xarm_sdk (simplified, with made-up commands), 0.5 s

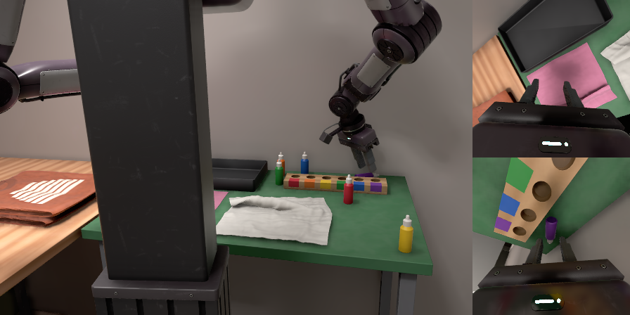R 541 -400 47, 20 -35 -92, 87 50 0, 34. L 412 125 145, 34 0 -94, -67 -71 -24, 50. Base. Camera -594 -161 416, 95 11 -29, 10 -99 -4
right.set_servo_cartesian([541.3, -400.1, 46.8, -179.9, 23.8, 120.1])
right.set_gripper_position(261)
left.set_servo_cartesian([412.3, 124.6, 145.0, -165.7, -13.8, -46.8])
left.set_gripper_position(386)
base.move(0.0, 0.0, 0.0)

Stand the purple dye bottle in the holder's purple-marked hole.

right.set_servo_cartesian([542.4, -401.7, 18.6, -180.3, 23.7, 119.2])
left.set_servo_cartesian([412.4, 124.4, 144.9, -165.7, -13.9, -46.8])
base.move(0.0, 0.1, 0.0)
